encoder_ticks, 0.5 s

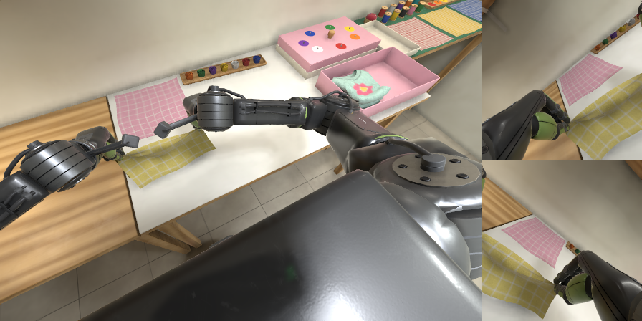R joints 53 34 -65 125 19 -95 70, 469 -89 128, 18 1 -98, 98 0 18, 0, tips 15 39 124, 22 49 125, 5 47 125, -12 47 122, -28 49 109. L joints 60 45 -72 127 26 -86 72, 472 138 128, 16 0 -99, -99 3 -16, 0, tips 15 -40 125, 23 -50 125, 4 -48 126, -13 -47 122, -28 -49 109. Torso joints 398. Base. Head -27 60. Camera 81 -30 569, 44 -23 -87, -46 -89 0
2649,2432,1310,3466,2265,971,2848,0,15,39,124,22,49,125,5,47,125,-12,47,122,-28,49,109,2733,2565,1234,3489,2349,1072,2873,0,15,-40,125,23,-50,125,4,-48,126,-13,-47,122,-28,-49,109,398,0,0,2048,1736,2734

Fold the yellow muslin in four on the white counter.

2677,2422,1325,3428,2256,996,2822,0,17,55,118,20,40,122,5,42,123,-12,48,122,-28,50,109,2756,2553,1251,3452,2348,1092,2847,0,17,-61,117,20,-38,122,4,-42,123,-13,-47,122,-28,-49,109,398,0,0,2048,1736,2734
